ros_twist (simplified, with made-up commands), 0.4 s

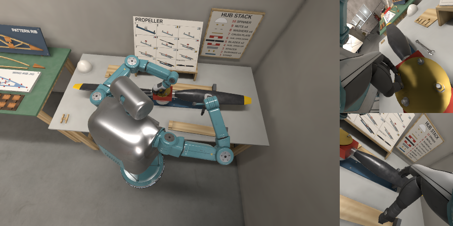R 450 -289 294, 0 0 -100, 97 26 0, 96, tips 15 -22 118, 21 115 118, 4 117 120. L 421 67 172, 0 -1 -100, 62 -79 1, 2, tips 18 -34 106, 19 -57 107, 7 -45 63. Base. Camera -155 -367 1199, 42 23 -88, 55 -83 4

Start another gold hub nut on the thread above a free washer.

right_twist: {linear: {x: 0.000, y: 0.000, z: 0.000}, angular: {x: 0.00, y: 0.00, z: 0.00}}
right_gripper: {position: 0.096}
right_thumb: {thumb_x: 0.000, thumb_y: 0.000, thumb_z: 0.000}
right_index: {index_x: 0.000, index_y: 0.000, index_z: 0.000}
right_middle: {middle_x: 0.000, middle_y: 0.000, middle_z: 0.000}
left_twist: {linear: {x: 0.000, y: 0.000, z: 0.000}, angular: {x: 0.01, y: 0.01, z: -0.26}}
left_gripper: {position: 0.000}
left_thumb: {thumb_x: 0.000, thumb_y: 0.000, thumb_z: 0.000}
left_index: {index_x: 0.000, index_y: 0.000, index_z: 0.000}
left_middle: {middle_x: 0.000, middle_y: 0.000, middle_z: 0.000}
cmd_vel: {linear: {x: 0.000, y: 0.000}, angular: {z: 0.000}}
